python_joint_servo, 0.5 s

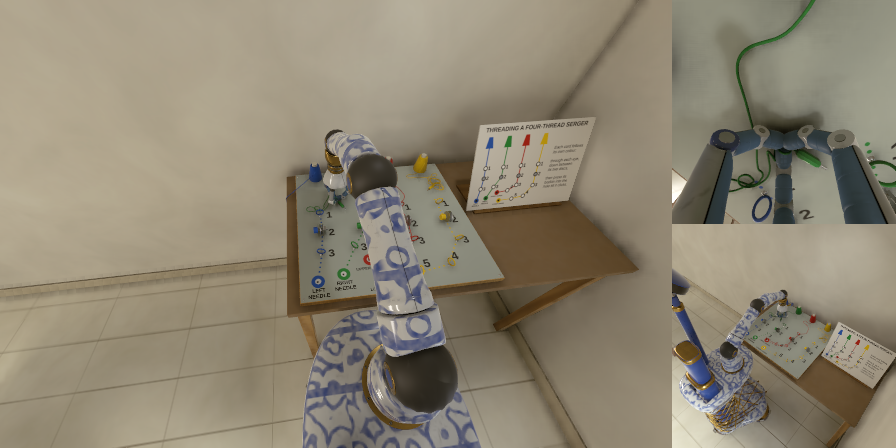R joints -6 58 0 58 1 63 151, 670 68 781, 0 1 -100, -82 -57 -1, 0, tips 0 -7 134, 6 3 133, -8 4 134. Torso joints 438. Base. Head -6 51. Camera 15 143 1456, 62 -7 -78, -11 -99 0
arm.servo_j([-0.112, 1.019, -0.007, 1.010, 0.016, 1.108, 2.640])
arm.gripper.move(0.000)
arm.move_thumb(0.000, -0.007, 0.134)
arm.move_index(0.006, 0.003, 0.133)
arm.move_middle(-0.008, 0.004, 0.134)
torso.move(0.438)
base.move(0.000, 0.000, 0.000)
head.move(-0.113, 0.897)

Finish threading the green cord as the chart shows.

arm.servo_j([-0.111, 1.025, -0.007, 0.998, 0.016, 1.111, 2.640])
arm.move_thumb(0.000, -0.002, 0.131)
arm.move_index(0.001, 0.000, 0.130)
arm.move_middle(-0.001, 0.001, 0.130)
head.move(-0.111, 0.897)
